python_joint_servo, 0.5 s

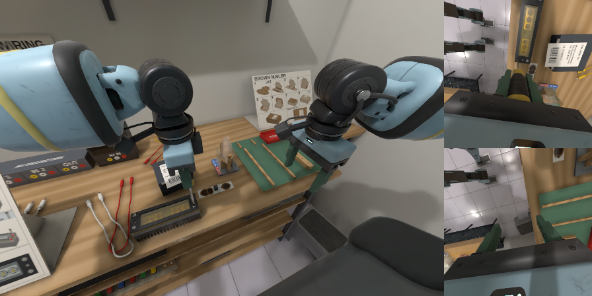R joints 134 71 -85 133 -71 101 -26, 350 -301 191, -1 0 -100, 100 0 -1, 75. L joints 135 8 -92 93 109 -90 -11, 438 -35 194, -1 0 -100, 100 -8 -1, 29. Torso joints 406. Base. Head -21 39. Camera 193 -31 472, 72 -28 -63, -36 -93 0
right.servo_j([2.336, 1.240, -1.489, 2.315, -1.241, 1.768, -0.458])
right.gripper.move(0.075)
left.servo_j([2.361, 0.142, -1.602, 1.617, 1.900, -1.567, -0.186])
left.gripper.move(0.029)
torso.move(0.406)
base.move(0.000, 0.000, 0.000)
head.move(-0.368, 0.684)

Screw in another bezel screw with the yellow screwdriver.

right.servo_j([2.343, 1.238, -1.484, 2.312, -1.234, 1.774, -0.457])
left.servo_j([2.296, 0.135, -1.519, 1.609, 1.827, -1.642, -1.267])
left.gripper.move(0.000)
torso.move(0.403)
